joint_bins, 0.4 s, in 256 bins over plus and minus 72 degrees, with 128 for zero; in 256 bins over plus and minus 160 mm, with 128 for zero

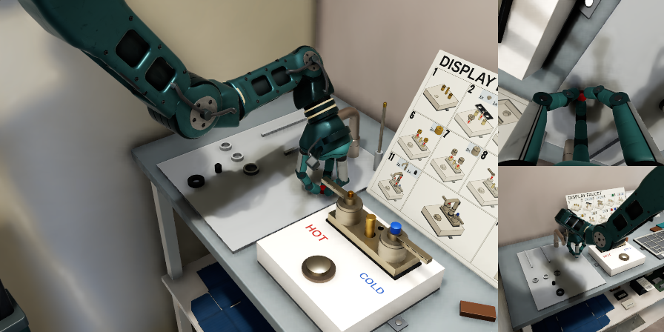R joints -2 27 62 -40 -92 -85, 525 -55 15, 1 0 -100, 6 100 0, 10, tips 0 -12 152, 12 7 152, -12 7 152. Torso joints 802. Base. Camera -131 -602 693, 52 61 -59, 74 -67 -4

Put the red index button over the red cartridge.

129 126 147 127 115 116 0 128 128 128 128 128 128 128 128 128 128 128 128 128
